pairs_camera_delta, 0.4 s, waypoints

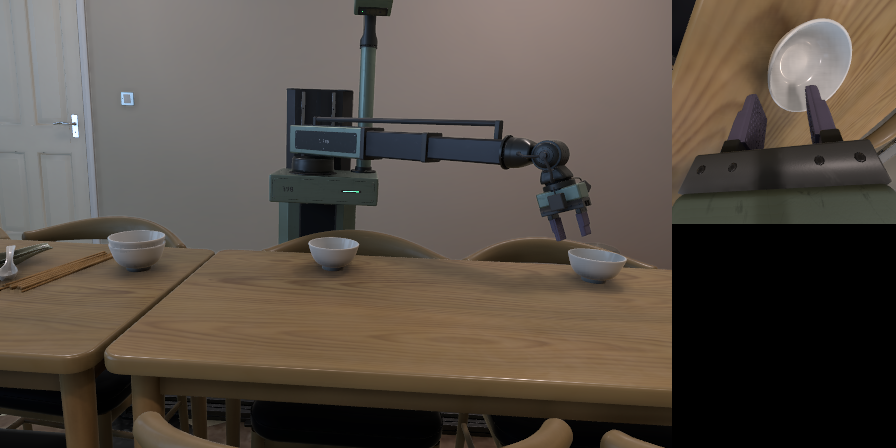R 535 20 1107, 25 97 -7, 69 -22 -69, 44. Camera 322, 3 -98 -20

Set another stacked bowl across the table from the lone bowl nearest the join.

position x=+0 y=-12 z=-2 rotation rx=+0.1 ry=+0.0 rz=+0.1
